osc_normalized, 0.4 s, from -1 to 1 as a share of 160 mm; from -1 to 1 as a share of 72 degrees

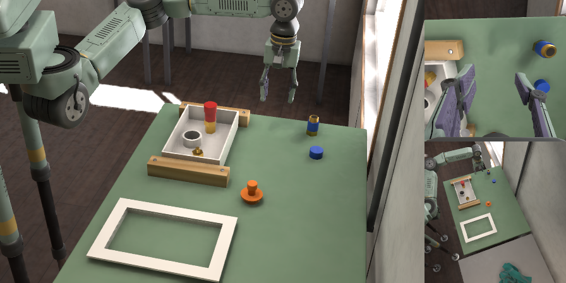R 755 186 125, -2 0 -100, 96 -27 -1, 58. Base. Camera 555 -1062 827, 2 82 -57, 100 -2 1

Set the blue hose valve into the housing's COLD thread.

[0.539, 0.002, -0.225, 0.000, -0.002, 0.543, 0.03, 0.000, 0.000, 0.000]
